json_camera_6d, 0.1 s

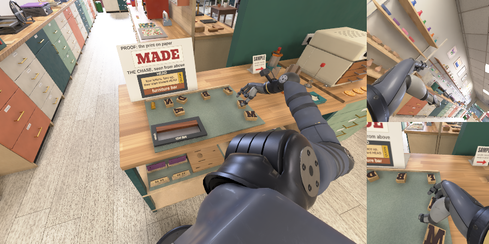R 298 -118 754, -53 61 59, -1 -69 72, 41, tips 15 8 124, 15 85 125, 6 43 74, -10 40 66, -21 39 59. L -529 118 191, -41 -75 52, 84 -9 54, 96, tips 15 12 123, 21 -106 124, 4 -106 125, -13 -107 122, -28 -104 102. Base. Head -49 47. Camera 541, 0 -68 -73
{"right": {"position": [0.298, -0.118, 0.754], "rotation": [-0.848, -0.377, -0.372, -0.007, -0.695, 0.719], "gripper": 0.041, "thumb": [0.015, 0.008, 0.124], "index": [0.015, 0.085, 0.125], "middle": [0.006, 0.043, 0.074], "ring": [-0.010, 0.040, 0.066], "little": [-0.021, 0.039, 0.059]}, "left": {"position": [-0.529, 0.118, 0.191], "rotation": [0.354, -0.656, -0.666, 0.838, -0.092, 0.537], "gripper": 0.096, "thumb": [0.015, 0.012, 0.123], "index": [0.021, -0.106, 0.124], "middle": [0.004, -0.106, 0.125], "ring": [-0.013, -0.107, 0.122], "little": [-0.028, -0.104, 0.102]}, "base": [0.000, 0.000, 0.000], "head": [-0.858, 0.819]}

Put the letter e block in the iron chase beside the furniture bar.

{"right": {"position": [0.330, -0.125, 0.768], "rotation": [-0.822, -0.403, -0.404, 0.019, -0.726, 0.687], "gripper": 0.041, "thumb": [0.015, 0.009, 0.124], "index": [0.015, 0.085, 0.125], "middle": [0.006, 0.043, 0.074], "ring": [-0.010, 0.040, 0.066], "little": [-0.021, 0.039, 0.059]}, "left": {"position": [-0.530, 0.118, 0.191], "rotation": [0.354, -0.657, -0.666, 0.838, -0.093, 0.537], "gripper": 0.096, "thumb": [0.015, 0.012, 0.123], "index": [0.021, -0.106, 0.124], "middle": [0.004, -0.106, 0.125], "ring": [-0.013, -0.107, 0.122], "little": [-0.028, -0.104, 0.102]}, "base": [0.000, 0.000, 0.000], "head": [-0.855, 0.819]}
